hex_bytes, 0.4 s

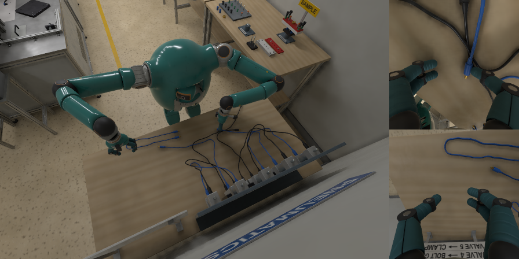R -316 798 305, 0 100 -1, 92 0 40, 50, tips 0 -34 146, 12 33 147, -12 33 147. L 176 958 540, -1 100 0, -18 0 -98, 60, tips 0 39 137, 12 -38 138, -12 -38 139. Base. Camera 974, 2 88 47, 100 -2 0

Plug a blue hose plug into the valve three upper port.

80080080080080080099B8008008008008008008008008007F77267FE8008008008C28008008008008387B38008367B8800800800
